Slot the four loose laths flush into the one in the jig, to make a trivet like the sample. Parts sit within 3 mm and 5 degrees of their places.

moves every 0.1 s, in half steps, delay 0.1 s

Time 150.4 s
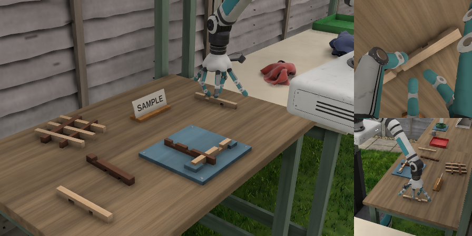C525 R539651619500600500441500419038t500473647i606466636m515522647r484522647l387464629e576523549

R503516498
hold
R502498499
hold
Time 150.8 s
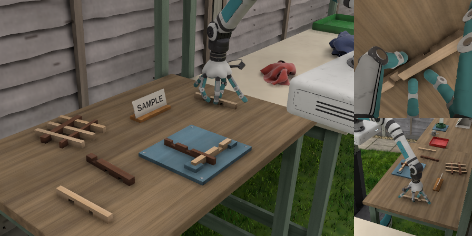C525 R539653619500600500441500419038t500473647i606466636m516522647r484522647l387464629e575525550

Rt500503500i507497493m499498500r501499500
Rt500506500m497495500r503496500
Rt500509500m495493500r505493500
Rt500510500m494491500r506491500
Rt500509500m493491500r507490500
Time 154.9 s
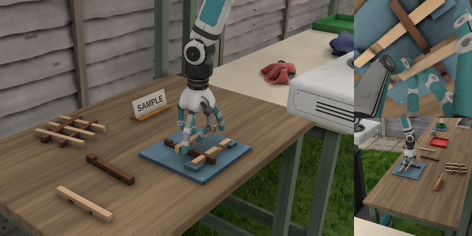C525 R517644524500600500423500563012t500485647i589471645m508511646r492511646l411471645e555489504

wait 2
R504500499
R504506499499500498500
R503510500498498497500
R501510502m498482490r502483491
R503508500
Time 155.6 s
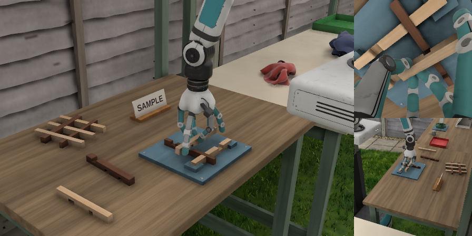C525 R517646524502600499422502563012t500485647i589471645m508511646r492511646l411471645e554490505

R503508500
R502508499
R502510499
R503508500
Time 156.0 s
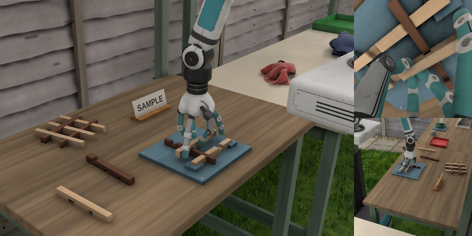C525 R517648524502600499422502563012t500485647i589471645m508511646r492511646l411471645e553492506

R503508500t500524484m499482490r501483491
R503506500
R504506499
R503506500
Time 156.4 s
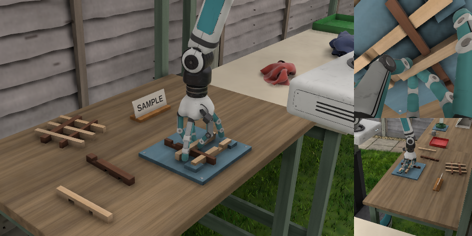C525 R517650524502600499422502563012t500485647i589471645m508511646r492511646l411471645e552494506

hold
hold
Rt500523484m497483491r503484492
Rt500512494m498492497r501493497
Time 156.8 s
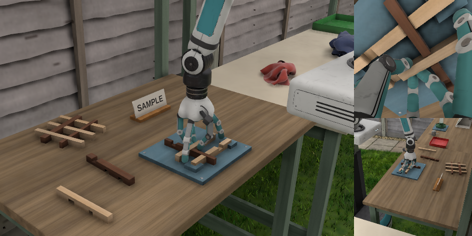C525 R517651524502600499422502563012t500485647i589471645m508511646r492511646l411471645e552494506

Rt500499500m500499500r500499500
Rm501500500r499500500
Rm501500499r499500499
Rt500500499r499501499
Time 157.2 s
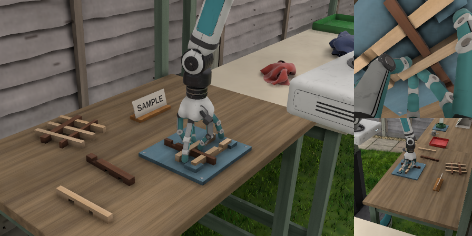C525 R517651524502600499422502563016t500483648i589471645m508513646r492513646l411471645e552494506

Rt500499499m502501499r498501499
Rt500495499i503499499m504504500r496504500l497499499
Rt500494499i513496492m505506500r495505500l488496494
Rt500496500i513496492m504504501r497504501l487496492
Ri513496492m502502501l485495489
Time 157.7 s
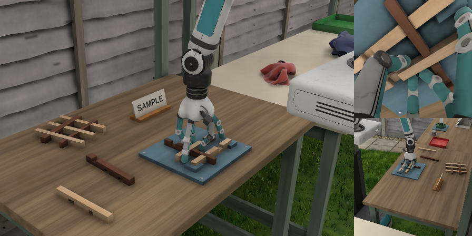C525 R517651524502600499422502563026t500478646i596469642m512517646r488517646l404469642e552494506

R503492500i512496491l488496491
R503482500t500501500i510497492l490497492
R500468497500498500500
R492454493500492500500i504499496l497499497
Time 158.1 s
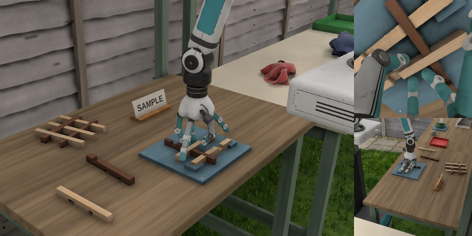C525 R517647524502600499422502562029t500478647i611464631m513518647r487518646l389464631e553491505

R474450482500478500500
R453454470500462500500
R430466455500442500500
R411480444500428500500
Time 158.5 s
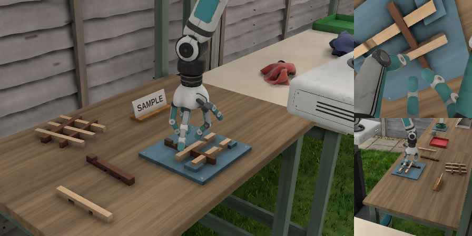C525 R509639519502600500410502544028t500478647i612464629m513518647r487518646l388463629e554488498

R400492439500420503500
R399498438500416503500
R399500438500416503500
R398502436498416501500
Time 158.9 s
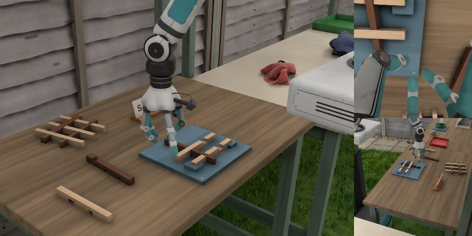C525 R484637505501600501403501477028t500478647i613463629m513518647r487518646l388463629e545494490

R406506440498422501500
R416508447500430503500
R437506459500446503500
R461502474500466503500
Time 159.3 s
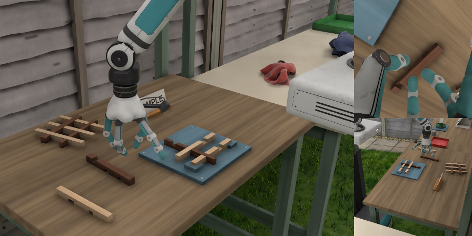C525 R467639494501600501424501435028t500478647i613463629m513518647r487518646l388463629e537505483

R482500489500484503500
R495498496498494501500
hold
hold
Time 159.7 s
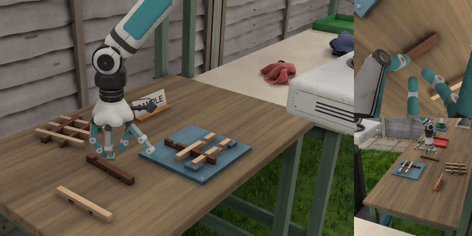C525 R463639492500600500433500426028t500478647i613463629m513518647r487518646l388463629e536506483

R503514500t500498500m501502500r499502500
R503532500t500494500m503504500r497504500
R503546500t500493500m504505500r496505500
R501548502m503504500
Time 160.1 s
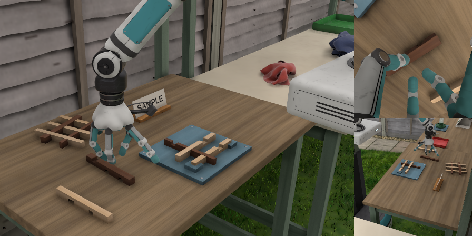C525 R462644492500600500432500426034t500475647i613463629m515520647r485520646l388463629e534511483

R504542502
R503530500
R504516499
hold
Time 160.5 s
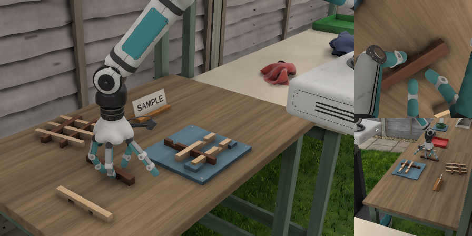C525 R463653492500600500432500426042t500471647i613463629m517523647r483523646l388463629e532516483

hold
hold
Rt500503500m497497500r502498500
Rt500507500m495494500r504495500
Rt500510500m494492500r506492500
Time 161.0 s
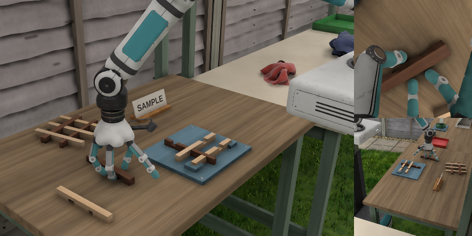C525 R463653492500600500432500426036t500474647i613463629m515521647r484522647l388463629e532516483

Rt500511500m493491500r507491500
Rt500507500m498497499r504494500
Rt500507497i498501502m495494497r504495497l501501502
Rt500514491i496501503m492488492r507490492l503501503
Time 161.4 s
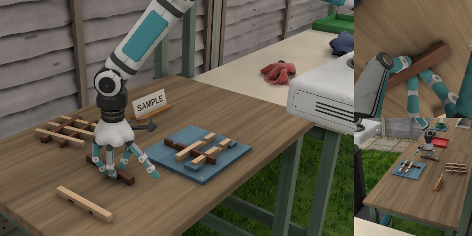C525 R463653492500600500432500426021t500482647i613463629m511515647r489515647l388463629e532516483

Rt500521485i494502505m488482488r511484488l506502505
R503492500t500521486i494502505r509484489l506502505
R503480500t500521486i494502505m493483489r507484491l506502505
R504466502i494502505r505484491l506502505
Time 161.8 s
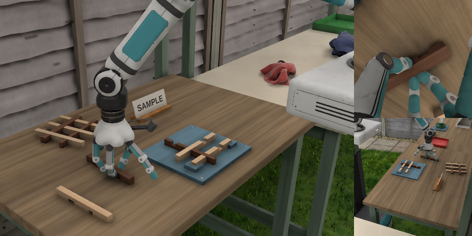C525 R463653492500600500432500426015t500484645i606465634m506514645r493514644l393465634e533515483

R511454504i494502504m495482490l506502504
R527448513500498500500i494502504l506502504
R548448524i494502504r505484491l507502504
R569460536500498500500i493502504m496482490l507502504
